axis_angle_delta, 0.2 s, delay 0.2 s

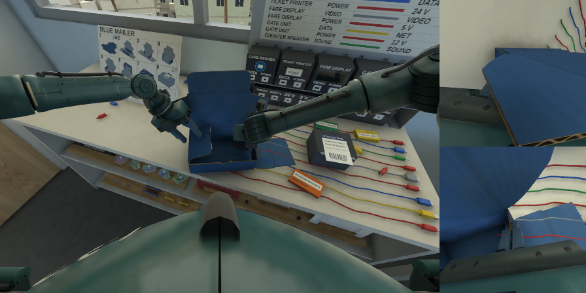R 541 -103 797, 62 -4 -78, -6 -100 1, 2. L 505 97 834, -2 -50 -87, -5 -87 50, 52. Base. Head 0 50. Camera 106 0 1257, 64 0 -76, 0 -100 0

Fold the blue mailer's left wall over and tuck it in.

right position: -0.3 0.1 -0.5; rotation: 0.04 -1.00 0.04 3.7; gripper: 0.0
left position: 0.4 -0.1 -2.2; rotation: 0.80 -0.59 0.10 23.4; gripper: 3.9
base: 0.0 0.0 0.0
